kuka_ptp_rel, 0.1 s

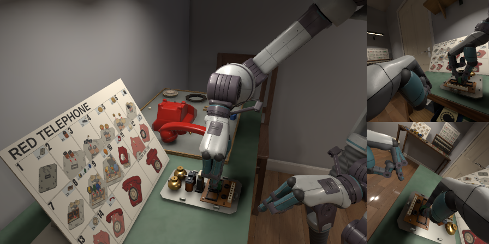R joints 48 29 -48 106 41 -63 4, 645 11 44, 3 6 -100, 68 73 6, 0, tips 23 46 152, 24 70 154, 9 56 78. L joints -2 14 -8 121 -4 -24 42, 579 148 45, 61 -37 -70, -79 -24 -57, 0, tips 29 -54 100, 26 -59 153, 8 -54 93. Torso joints 523. Base. Camera 924 523 503, -31 -84 -44, -94 34 1

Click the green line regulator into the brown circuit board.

R: PTP_REL {A1 -0.05, A2 -0.02, A3 -0.03, A4 -0.04, A5 -0.06, A6 0.07, A7 -0.01}
R: GRIP(0.4)
